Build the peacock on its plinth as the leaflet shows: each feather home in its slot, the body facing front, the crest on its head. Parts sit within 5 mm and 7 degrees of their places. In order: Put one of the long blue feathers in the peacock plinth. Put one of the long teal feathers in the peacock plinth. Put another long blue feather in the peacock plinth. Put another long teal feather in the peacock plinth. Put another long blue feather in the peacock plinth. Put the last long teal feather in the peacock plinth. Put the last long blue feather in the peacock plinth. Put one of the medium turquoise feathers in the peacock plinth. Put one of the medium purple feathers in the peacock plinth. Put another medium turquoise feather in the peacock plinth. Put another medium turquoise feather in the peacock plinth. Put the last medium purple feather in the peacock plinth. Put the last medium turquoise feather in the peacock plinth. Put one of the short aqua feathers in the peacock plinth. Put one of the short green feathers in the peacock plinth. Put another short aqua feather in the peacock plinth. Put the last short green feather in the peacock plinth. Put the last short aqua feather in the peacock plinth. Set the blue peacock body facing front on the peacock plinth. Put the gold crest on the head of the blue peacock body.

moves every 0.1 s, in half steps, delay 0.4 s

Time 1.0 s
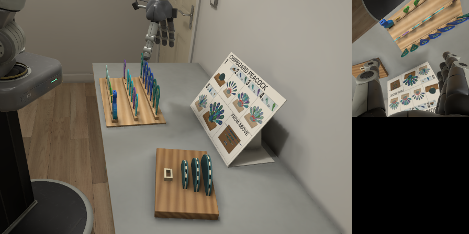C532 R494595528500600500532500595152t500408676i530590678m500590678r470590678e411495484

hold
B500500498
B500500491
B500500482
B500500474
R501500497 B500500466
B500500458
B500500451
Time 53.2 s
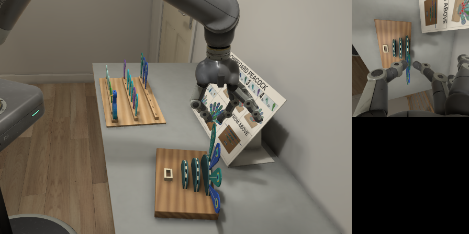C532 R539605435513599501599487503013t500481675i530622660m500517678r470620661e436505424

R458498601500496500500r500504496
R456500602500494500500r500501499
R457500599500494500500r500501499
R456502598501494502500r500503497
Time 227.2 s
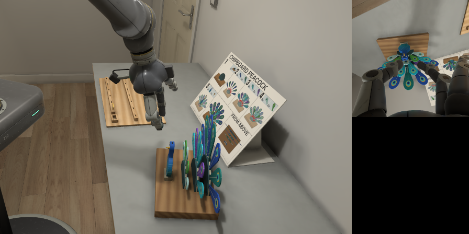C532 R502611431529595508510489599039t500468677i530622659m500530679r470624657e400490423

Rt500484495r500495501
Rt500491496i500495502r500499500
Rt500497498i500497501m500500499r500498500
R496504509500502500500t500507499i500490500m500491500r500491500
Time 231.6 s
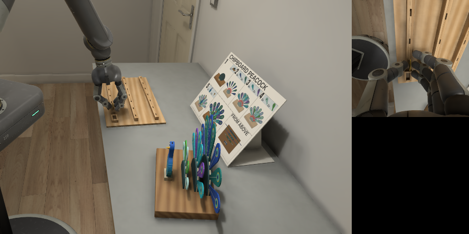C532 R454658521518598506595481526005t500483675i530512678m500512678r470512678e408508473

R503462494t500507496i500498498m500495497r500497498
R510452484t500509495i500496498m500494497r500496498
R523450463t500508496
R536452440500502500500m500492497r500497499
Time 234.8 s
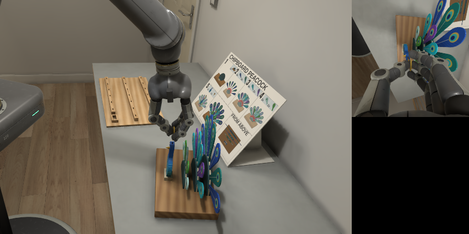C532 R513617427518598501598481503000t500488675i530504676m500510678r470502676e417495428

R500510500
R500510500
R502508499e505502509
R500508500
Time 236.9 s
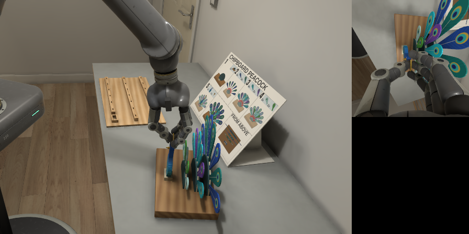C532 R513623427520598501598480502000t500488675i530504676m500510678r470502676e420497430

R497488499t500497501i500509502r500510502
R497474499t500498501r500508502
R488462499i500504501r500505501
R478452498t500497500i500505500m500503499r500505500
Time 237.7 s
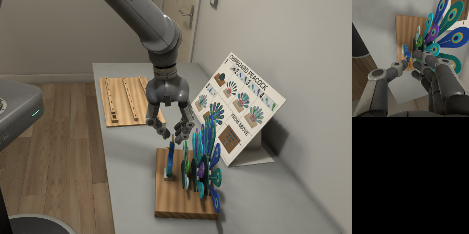C532 R511617427520598501598480502012t500481676i530516678m500517678r470516678e413494428

R449446497
R457456500t500499500
R469468501
R479480500
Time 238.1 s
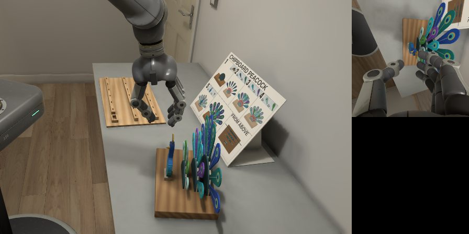C532 R500603426521598501598479502037t500469676i530529678m500529678r470529678e395489422

R491490500
hold
hold
R500500500
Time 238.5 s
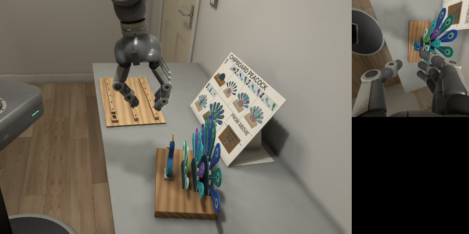C532 R492594426521598501598479502040t500467676i530530678m500530678r470530678e386489419

hold
hold
hold
hold
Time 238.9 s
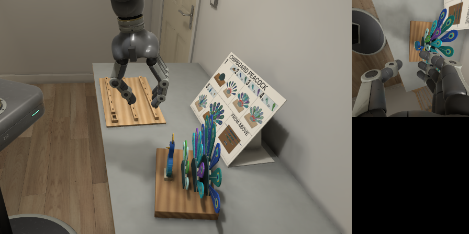C532 R490593426520598501598480502040t500467676i530530678m500530678r470530678e385489419

hold
hold
hold
hold
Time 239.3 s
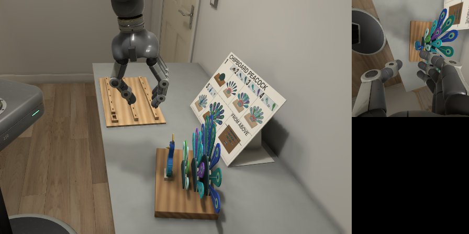C532 R490593426520598501598480502040t500467676i530530678m500530678r470530678e385489419

hold
hold
hold
hold
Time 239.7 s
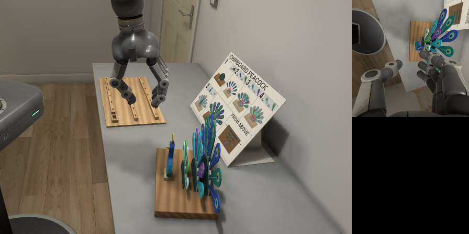C532 R490593426520598501598480502040t500467676i530530678m500530678r470530678e385489419

done
